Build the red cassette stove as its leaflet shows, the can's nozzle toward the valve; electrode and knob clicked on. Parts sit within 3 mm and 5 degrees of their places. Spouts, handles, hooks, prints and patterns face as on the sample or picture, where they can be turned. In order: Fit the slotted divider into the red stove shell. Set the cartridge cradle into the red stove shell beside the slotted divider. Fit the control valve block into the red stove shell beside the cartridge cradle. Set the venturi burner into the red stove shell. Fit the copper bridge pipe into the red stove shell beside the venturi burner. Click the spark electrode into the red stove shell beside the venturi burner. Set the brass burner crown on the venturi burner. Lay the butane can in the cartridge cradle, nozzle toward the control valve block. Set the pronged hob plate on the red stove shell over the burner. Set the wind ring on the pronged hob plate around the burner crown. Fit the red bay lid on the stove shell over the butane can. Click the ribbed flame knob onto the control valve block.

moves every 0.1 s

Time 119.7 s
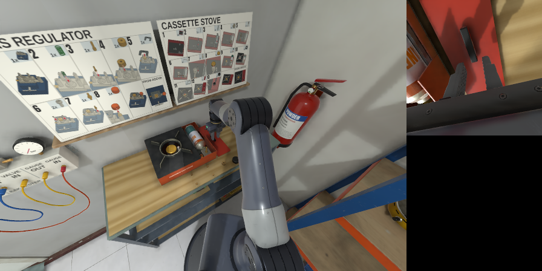C549 R520658387503600495587500550029e532557319

hold
R498504503
R496510508
R494513510
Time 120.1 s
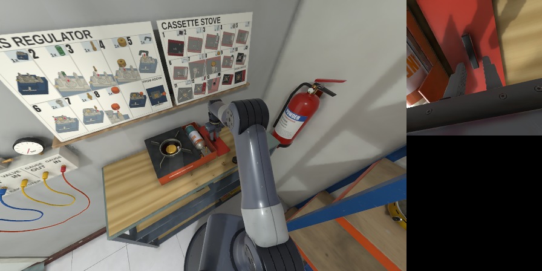C549 R519661390503600495587500550029e531559321

R495512509
R496509506
R498505504
hold
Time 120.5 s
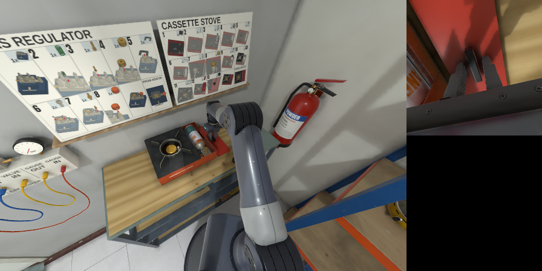C549 R517665392503600495587500550029e530564324

R500499500
R500499499500500500472
hold
hold
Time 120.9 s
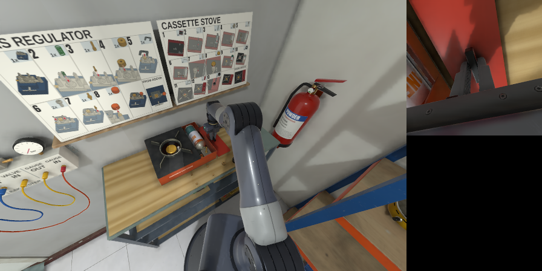C549 R517665393504600494587500550012e530564325

hold
hold
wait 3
R502493498
R503486497501499501500
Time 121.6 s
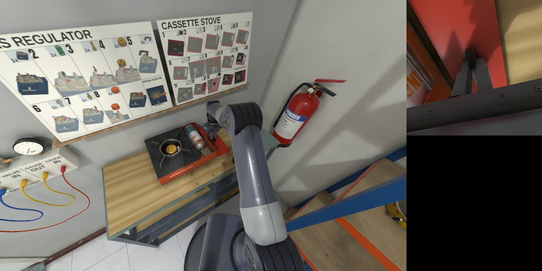C549 R517664392504600494587500550011e530564324

R508477496503496502500
R514472495505493504500
R515469497505489504500
R513469500504486504500
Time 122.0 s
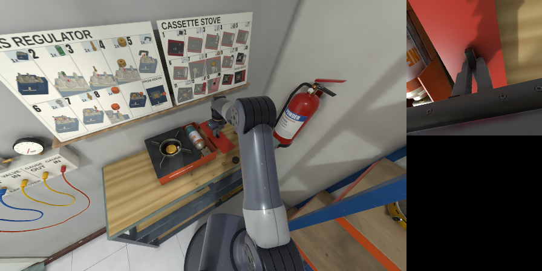C549 R522653391499600501581500558011e534555318

R507474501503484503500
R502479499503482502500
R497485497502481501500
R495490496501481500500
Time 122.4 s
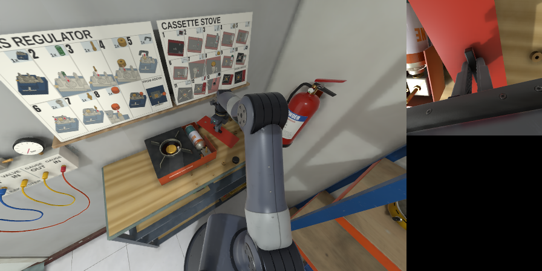C549 R523644391495600504563500578011e536550314

R493494496501481499500
R493495495501481498500
R493496494500481498500
R493496494500481499500
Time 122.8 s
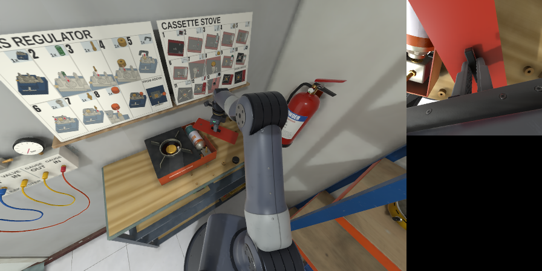C549 R520642389497600503538498593011e534549312

R492497495500481499500
R492497495500481499500
R492497495500481499500
R493496495501481499500
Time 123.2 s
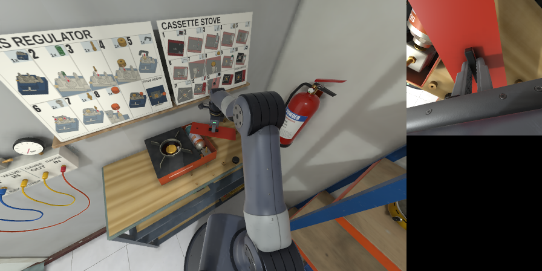C549 R516641388498600502510498600011e533548311

R493497495501481499500
R493497494500481499500
R494498494500481499500
R494497495500481499500
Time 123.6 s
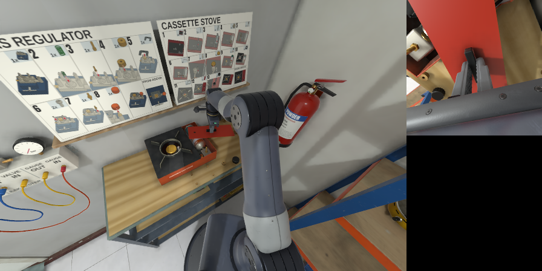C549 R513640386499600503481497598011e531547310

R494497496500481500500
R493496496500480500500
R493496495500481500500
R494496495500481499500
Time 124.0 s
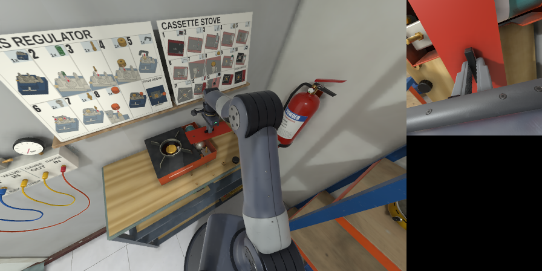C549 R510639384499600502453498588011e530546309

R494496496500481500500
R494495496500481500500
R494495496501481500500
R494496496501481500500
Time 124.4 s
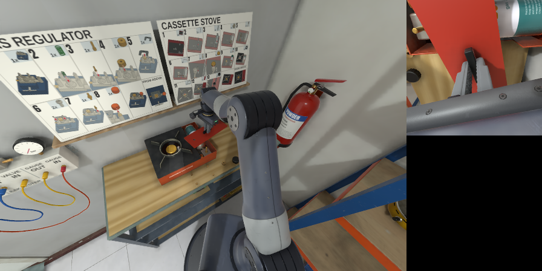C549 R507638383499600502432498573011e528546308

R494496496500481500500
R495496496500481500500
R495496496501481500500
R494496496501481500500
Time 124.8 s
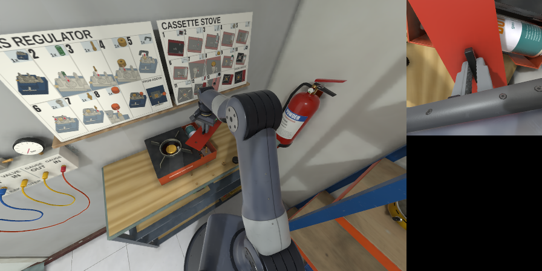C549 R504637382499600503412498547011e527545307

R494496496500481500500
R495496496500481500500
R495497496501481500500
R495498496502481500500
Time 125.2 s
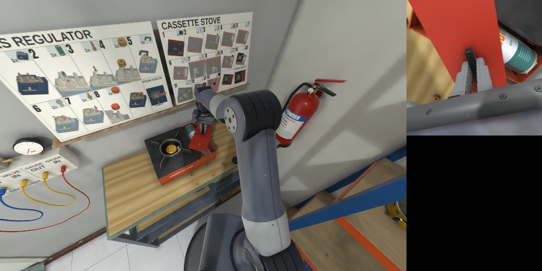C549 R501636380498600503402498520011e527544306

R494498496502481500500
R494499496501481500500
R494499497501481499500
R495500497501481499500
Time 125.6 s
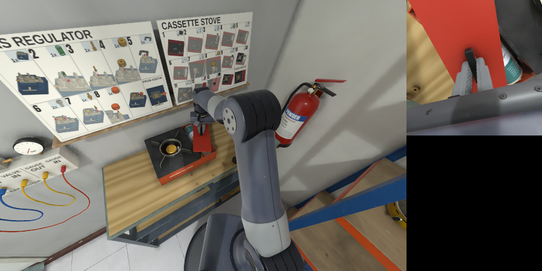C549 R498635379498600504400499491011e525544304

R495500497502482500500
R494501498502482500500
R494502498502483499500
R495504499501486499500
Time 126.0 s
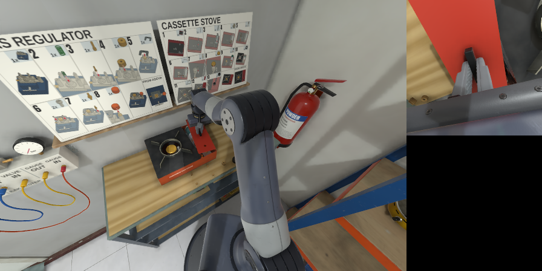C549 R496636379498600506407500464011e524543304

R496505500501489500500
R497505500501491500500
R498504499501494500500
R499502499
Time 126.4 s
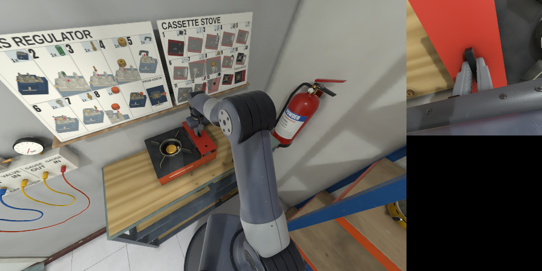C549 R494639379498600507412501452011e523544304

R500500500500499500500
hold
R501499499
hold
hold
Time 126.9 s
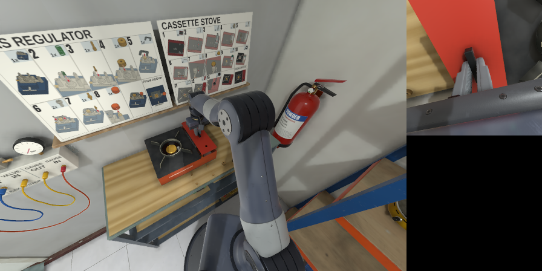C549 R494639379498600507413501451011e523545305

hold
R501501499
R501503499499500500500
R501505499
R501505499
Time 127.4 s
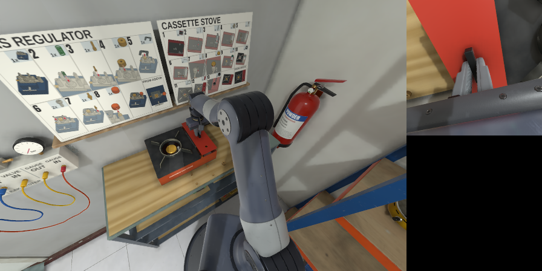C549 R494641379498600506413501451011e523545306

R501505499
R501505499
R501505499
R500504499
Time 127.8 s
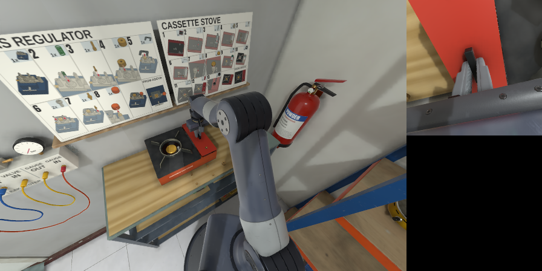C549 R494643379498600506413501451011e523546306

R500504499
R501504499
R501505499
R501504499
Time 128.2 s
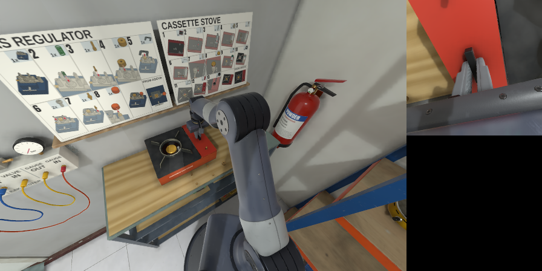C549 R494646379498600506413501451011e522547307

R500502499
hold
R501500499
hold
R501500499500500499510
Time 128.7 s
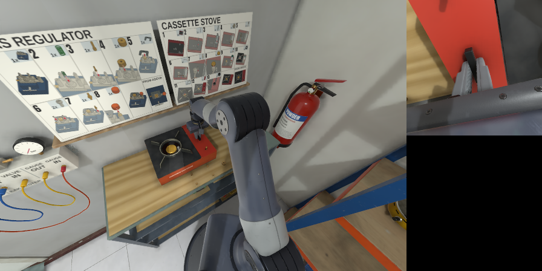C549 R494646379497600507413501451011e522547307

hold
hold
hold
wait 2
R501492498
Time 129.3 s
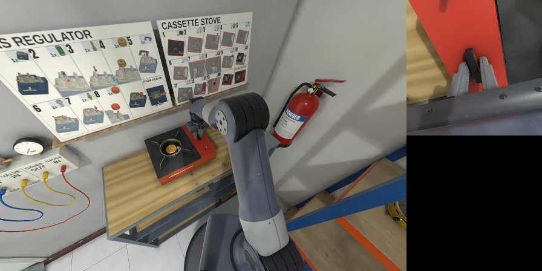C549 R494646379498600507413501451021e522547307

R503484496
R509482492
R517485489499500500535
R527491485
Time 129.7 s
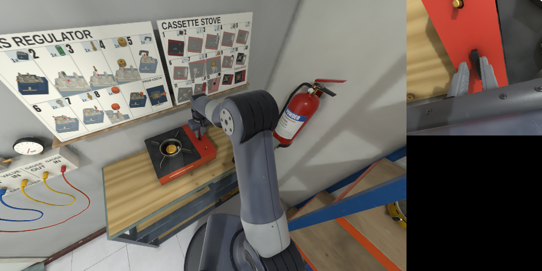C549 R497640376498600506413501451024e525543303

R536497483499500500500
R543501481499500500500
R548505480498500500500
R549507480498500499500
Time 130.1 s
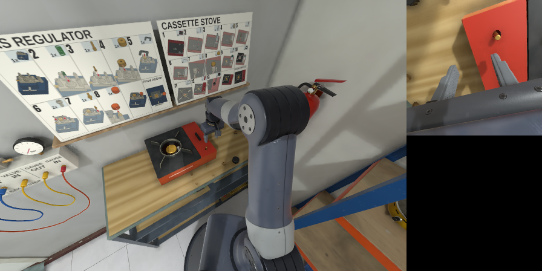C549 R515641369498600504413500451056e533537298

R549510479
R547514478499500499500
R544518478498500499500
R539520479
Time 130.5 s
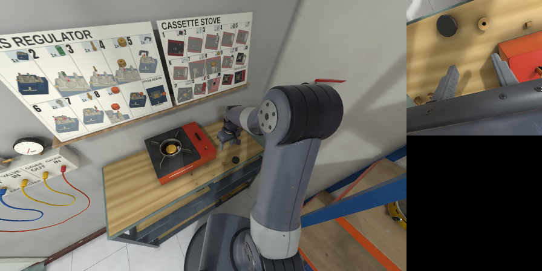C549 R535647359499600502413500451056e541535295

R533521482
R526520485500500499500
R519518489499500499500
R512515493
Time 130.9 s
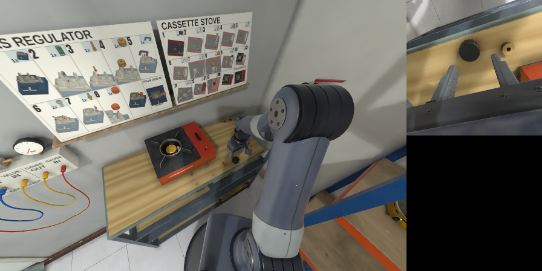C549 R546656353500600501413500451056e546535296

R506511496
R502505498
R501501499
hold
hold
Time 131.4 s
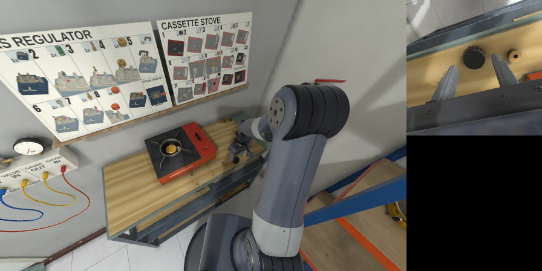C549 R548659352500600500413500451056e546536298

R500506499
R500513499
R501516500
R501514500
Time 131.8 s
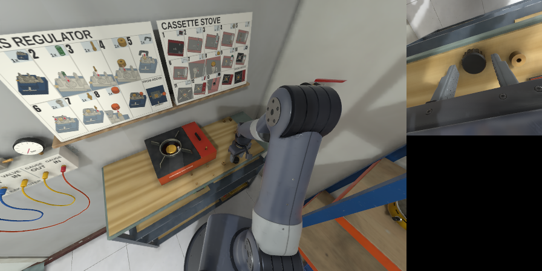C549 R548664352500600500413500451056e546539301

R501511499
R500506499
R500503499
hold
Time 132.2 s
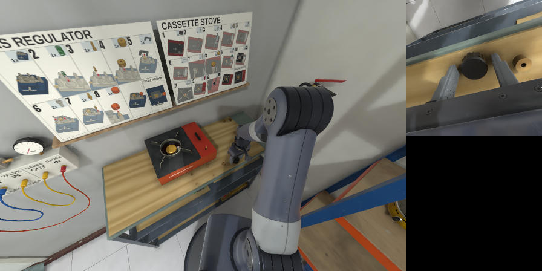C549 R548667352500600500413500451056e547540303

hold
R500499500500500500471
hold
R501499499
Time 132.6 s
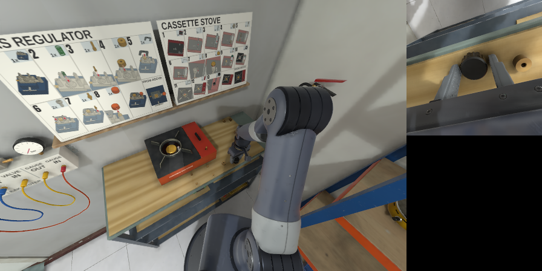C549 R548667352500600500413500451044e546540304

R501499499
hold
hold
hold
hold
